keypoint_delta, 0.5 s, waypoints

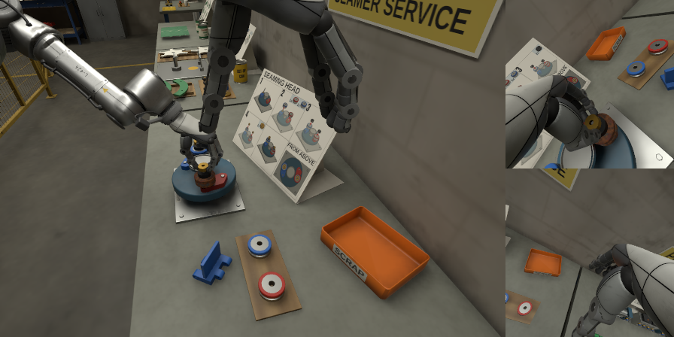R 15 124 255, 0 100 0, 100 0 8, 104, tips 9 -10 133, 25 112 135, 7 113 135, -11 113 131. L -146 451 620, -1 100 0, -100 -1 1, 21, tips 15 -32 134, 27 -69 135, 6 -69 135, -11 -46 60. Camera 1457, -1 60 80, 100 2 0

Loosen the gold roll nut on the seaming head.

R500500500500500500500500500 L500500500528500478476499522t501481494i498511497m500509497r500500500
